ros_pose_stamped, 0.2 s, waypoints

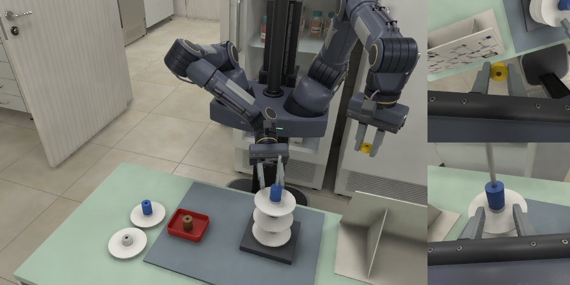R 562 104 188, 87 31 -38, 33 -94 0, 43. L 567 312 356, 0 0 -100, -43 -90 0, 25. Base. Camera 1296 189 824, -78 -27 -56, -32 95 -2
right_pose: {position: {x: 0.5624, y: 0.1040, z: 0.1879}, orientation: {x: -0.818, y: -0.140, z: -0.550, w: 0.095}}
right_gripper: {position: 0.0429}
left_pose: {position: {x: 0.5665, y: 0.3121, z: 0.3559}, orientation: {x: -0.976, y: 0.219, z: 0.000, w: 0.001}}
left_gripper: {position: 0.0249}
base: {forward: 0.0000, left: 0.0000, turn_left: 0.000}

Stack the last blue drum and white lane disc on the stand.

right_pose: {position: {x: 0.5496, y: 0.0614, z: 0.1840}, orientation: {x: -0.818, y: -0.140, z: -0.550, w: 0.091}}
left_pose: {position: {x: 0.5666, y: 0.3115, z: 0.3561}, orientation: {x: -0.976, y: 0.219, z: 0.000, w: 0.001}}
left_gripper: {position: 0.0000}
